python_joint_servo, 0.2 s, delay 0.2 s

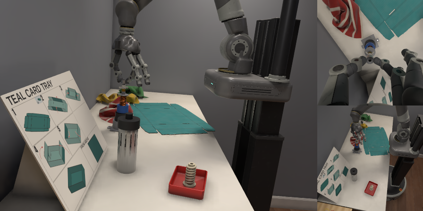R joints 5 16 7 117 -17 54 -159, 518 5 226, 0 0 -100, -85 53 0, 18, tips 0 -22 175, 30 95 176, 0 19 177, -30 95 176. Torso joints 879. Camera 456 1182 405, -8 -97 -24, -100 6 8
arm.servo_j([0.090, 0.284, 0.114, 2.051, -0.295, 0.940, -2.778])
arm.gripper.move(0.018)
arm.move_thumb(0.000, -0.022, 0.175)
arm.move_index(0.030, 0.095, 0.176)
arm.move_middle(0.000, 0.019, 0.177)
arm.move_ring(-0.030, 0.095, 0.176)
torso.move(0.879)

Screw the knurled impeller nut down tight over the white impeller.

arm.servo_j([0.091, 0.292, 0.114, 2.053, -0.293, 0.928, -2.773])
arm.gripper.move(0.003)
arm.move_thumb(0.000, -0.013, 0.172)
arm.move_middle(0.000, 0.004, 0.172)
